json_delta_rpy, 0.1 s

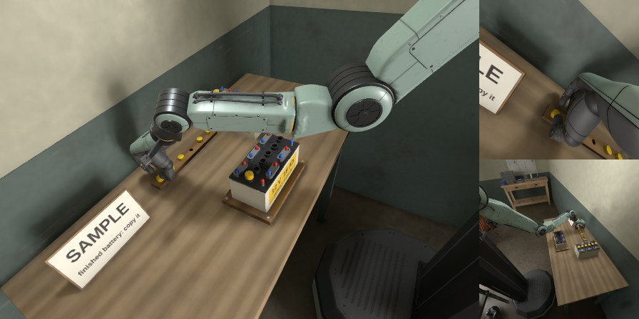R 717 299 28, 0 0 -100, 100 1 0, 13, tips 22 34 129, 23 79 130, 8 53 89, -13 49 80. Base. Camera 239 571 539, 42 -58 -70, -85 -52 -9

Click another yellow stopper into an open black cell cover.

{"arm": {"position": {"x": -0.3, "y": -0.2, "z": -2.9}, "rotation": {"roll": 0.2, "pitch": -0.1, "yaw": 0.0}}}
